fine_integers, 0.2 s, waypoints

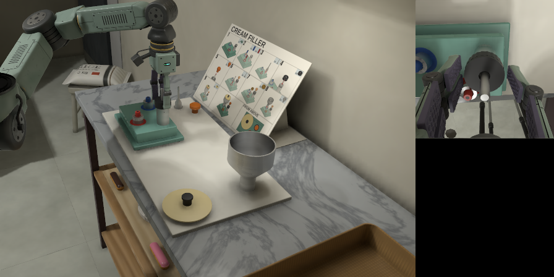R 670 -30 144, 0 0 -100, -27 -96 0, 57. Camera 79 -909 664, 56 64 -53, 77 -64 5
66968,-3004,14438,-31117,4245,-3,5706

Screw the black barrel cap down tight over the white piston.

66967,-3008,14464,-31150,-3939,7,5710
